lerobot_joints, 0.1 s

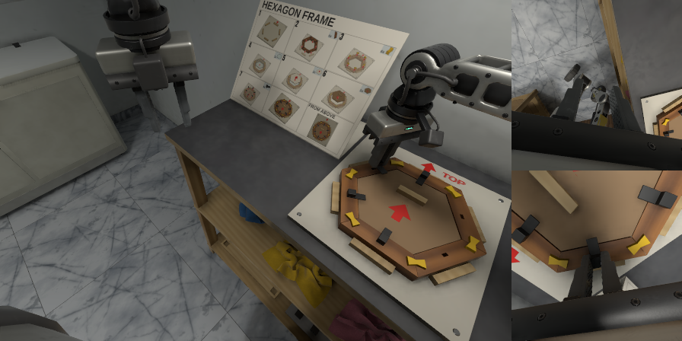R joints 87 26 -95 70 -91 83 13, 545 -155 63, 0 0 -100, -50 86 0, 13. L joints 111 57 -97 114 -75 95 -93, 390 230 211, 0 0 -100, 50 -87 0, 38. Torso joints 413. Base. Camera 116 19 444, 65 16 -75, 25 -97 0
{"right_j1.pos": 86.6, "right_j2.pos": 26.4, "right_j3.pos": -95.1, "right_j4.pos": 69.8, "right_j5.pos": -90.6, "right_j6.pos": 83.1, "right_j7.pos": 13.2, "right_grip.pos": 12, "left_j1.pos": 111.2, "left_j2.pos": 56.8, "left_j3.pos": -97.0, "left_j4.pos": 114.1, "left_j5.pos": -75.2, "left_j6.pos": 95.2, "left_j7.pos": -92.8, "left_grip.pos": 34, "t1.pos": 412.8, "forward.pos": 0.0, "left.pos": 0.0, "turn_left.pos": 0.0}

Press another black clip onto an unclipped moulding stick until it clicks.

{"right_j1.pos": 86.1, "right_j2.pos": 25.9, "right_j3.pos": -95.3, "right_j4.pos": 69.1, "right_j5.pos": -90.8, "right_j6.pos": 82.7, "right_j7.pos": 12.9, "right_grip.pos": 0, "left_j1.pos": 111.2, "left_j2.pos": 56.8, "left_j3.pos": -97.0, "left_j4.pos": 114.2, "left_j5.pos": -75.2, "left_j6.pos": 95.2, "left_j7.pos": -92.8, "left_grip.pos": 34, "t1.pos": 412.8, "forward.pos": 0.0, "left.pos": 0.0, "turn_left.pos": 0.0}
